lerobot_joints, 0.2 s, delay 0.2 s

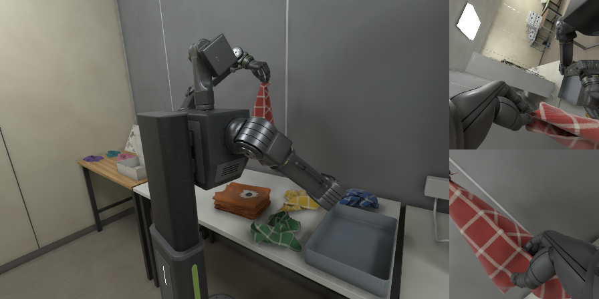R joints 44 24 -65 133 -12 -59 146, 441 100 354, 26 97 -1, 97 -26 0, 36, tips 13 15 104, 17 63 106, 3 64 105, -11 65 102, -23 66 92. L joints 121 44 -77 83 140 -74 -56, 476 101 592, 35 -34 -87, 24 93 -26, 0, tips 12 -30 105, 18 -40 105, 3 -41 106, -11 -38 102, -24 -40 92. Torso joints 742. Base. Camera -357 -608 547, 60 76 -25, 77 -63 -6
{"right_j1.pos": 44.2, "right_j2.pos": 23.8, "right_j3.pos": -65.2, "right_j4.pos": 132.9, "right_j5.pos": -12.4, "right_j6.pos": -58.6, "right_j7.pos": 146.3, "right_grip.pos": 45, "right_thumb_x.pos": 12.7, "right_thumb_y.pos": 14.9, "right_thumb_z.pos": 104.3, "right_index_x.pos": 17.5, "right_index_y.pos": 63.5, "right_index_z.pos": 105.7, "right_middle_x.pos": 3.4, "right_middle_y.pos": 64.1, "right_middle_z.pos": 105.3, "right_ring_x.pos": -10.7, "right_ring_y.pos": 64.5, "right_ring_z.pos": 102.1, "right_little_x.pos": -22.9, "right_little_y.pos": 66.3, "right_little_z.pos": 91.7, "left_j1.pos": 120.9, "left_j2.pos": 44.2, "left_j3.pos": -77.3, "left_j4.pos": 83.4, "left_j5.pos": 139.5, "left_j6.pos": -74.3, "left_j7.pos": -56.0, "left_grip.pos": 0, "left_thumb_x.pos": 11.7, "left_thumb_y.pos": -30.4, "left_thumb_z.pos": 104.5, "left_index_x.pos": 17.8, "left_index_y.pos": -39.7, "left_index_z.pos": 104.7, "left_middle_x.pos": 2.9, "left_middle_y.pos": -40.6, "left_middle_z.pos": 106.5, "left_ring_x.pos": -10.5, "left_ring_y.pos": -37.9, "left_ring_z.pos": 101.7, "left_little_x.pos": -23.7, "left_little_y.pos": -39.8, "left_little_z.pos": 91.9, "t1.pos": 742.0, "forward.pos": 0.0, "left.pos": 0.0, "turn_left.pos": 0.0}

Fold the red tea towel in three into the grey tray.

{"right_j1.pos": 44.1, "right_j2.pos": 24.2, "right_j3.pos": -65.0, "right_j4.pos": 132.8, "right_j5.pos": -12.3, "right_j6.pos": -58.1, "right_j7.pos": 146.4, "right_grip.pos": 31, "right_thumb_x.pos": 12.7, "right_thumb_y.pos": 19.9, "right_thumb_z.pos": 104.3, "right_index_x.pos": 17.4, "right_index_y.pos": 54.8, "right_index_z.pos": 104.8, "right_middle_x.pos": 3.4, "right_middle_y.pos": 59.1, "right_middle_z.pos": 105.3, "right_ring_x.pos": -10.7, "right_ring_y.pos": 59.5, "right_ring_z.pos": 102.1, "right_little_x.pos": -22.9, "right_little_y.pos": 61.3, "right_little_z.pos": 91.7, "left_j1.pos": 120.9, "left_j2.pos": 44.3, "left_j3.pos": -77.3, "left_j4.pos": 83.4, "left_j5.pos": 139.5, "left_j6.pos": -74.3, "left_j7.pos": -56.0, "left_grip.pos": 0, "left_thumb_x.pos": 16.8, "left_thumb_y.pos": -60.8, "left_thumb_z.pos": 89.1, "left_index_x.pos": 15.6, "left_index_y.pos": -24.1, "left_index_z.pos": 97.4, "left_middle_x.pos": 4.1, "left_middle_y.pos": -30.4, "left_middle_z.pos": 100.6, "left_ring_x.pos": -10.5, "left_ring_y.pos": -38.6, "left_ring_z.pos": 102.1, "left_little_x.pos": -23.2, "left_little_y.pos": -40.5, "left_little_z.pos": 91.9, "t1.pos": 742.0, "forward.pos": -0.3, "left.pos": 0.0, "turn_left.pos": 0.0}
